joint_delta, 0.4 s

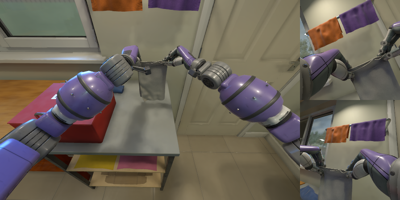R joints 77 42 -50 97 36 -18 56, 660 -71 1129, 51 67 -53, 71 2 71, 0, tips 14 39 126, 21 52 126, 4 51 126, -12 47 122. L joints 78 26 -49 106 0 -66 63, 660 49 1120, 66 -19 -73, -75 -8 -66, 0, tips 15 -38 125, 20 -52 126, 3 -48 126, -13 -47 122. Torso joints 451. Base. Head 0 42. Camera 161 0 1343, 74 0 -67, 0 -100 0

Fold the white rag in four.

R498501488468522551495500t503525491i498486494m500493496r500500500 L510500480487475527472500t501477491i500515494m501506497r500500500 B500500500
